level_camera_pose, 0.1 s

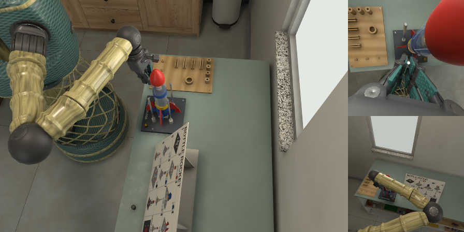R -169 1020 718, 17 98 -10, -46 -1 -89, 7. Base. Camera 1236, -5 88 47, 100 6 0
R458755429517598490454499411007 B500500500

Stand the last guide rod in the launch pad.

R458756429517598490454499411000
